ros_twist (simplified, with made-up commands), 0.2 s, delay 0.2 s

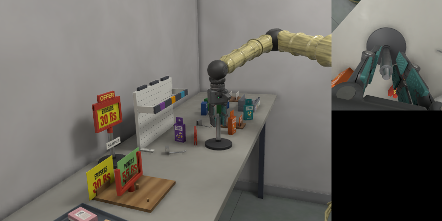R 573 -320 114, 0 1 -100, 95 32 0, 33. Base. Camera 547 1018 539, 18 -95 -26, -98 -18 -6

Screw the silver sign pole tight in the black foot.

twist: {linear: {x: 0.000, y: -0.003, z: 0.001}, angular: {x: 0.00, y: 0.00, z: 1.94}}
gripper: {position: 0.033}
cmd_vel: {linear: {x: 0.000, y: 0.000}, angular: {z: 0.00}}
